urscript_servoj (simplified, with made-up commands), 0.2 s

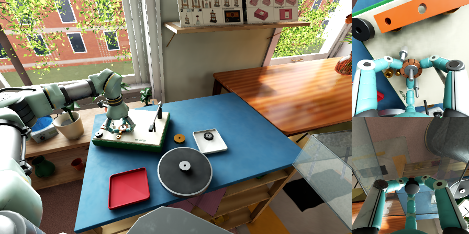R joints 126 59 -94 107 -119 142 86, 398 -333 302, 0 0 -100, 0 100 0, 15, tips 0 -13 144, 14 10 144, -13 10 145. L joints 88 67 -92 88 -123 104 19, 484 468 47, 0 0 -100, 87 50 0, 39, tips 0 29 132, 23 -13 132, -23 -14 132. Torso joints 250. Base. Head 24 38. Camera 104 35 533, 72 32 -62, 41 -91 0
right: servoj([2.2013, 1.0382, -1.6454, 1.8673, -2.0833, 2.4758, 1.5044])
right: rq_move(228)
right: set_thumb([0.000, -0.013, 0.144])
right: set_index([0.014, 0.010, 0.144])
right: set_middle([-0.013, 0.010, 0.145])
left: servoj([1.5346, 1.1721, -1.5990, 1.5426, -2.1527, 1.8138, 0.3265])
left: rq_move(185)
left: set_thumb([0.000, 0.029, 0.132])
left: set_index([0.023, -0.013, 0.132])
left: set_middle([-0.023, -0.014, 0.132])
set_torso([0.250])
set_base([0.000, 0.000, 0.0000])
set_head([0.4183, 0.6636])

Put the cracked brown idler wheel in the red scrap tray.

right: servoj([2.2063, 1.0361, -1.6467, 1.8640, -2.0834, 2.4801, 1.5008])
right: rq_move(180)
right: set_thumb([0.003, 0.015, 0.124])
right: set_index([-0.033, -0.014, 0.081])
right: set_middle([0.033, -0.013, 0.092])
left: servoj([1.5485, 1.1702, -1.6010, 1.5405, -2.1569, 1.8296, 0.3181])
left: rq_move(212)
left: set_thumb([0.000, 0.025, 0.130])
left: set_index([0.015, -0.009, 0.128])
left: set_middle([-0.016, -0.009, 0.128])
set_base([0.000, 0.000, -0.0002])
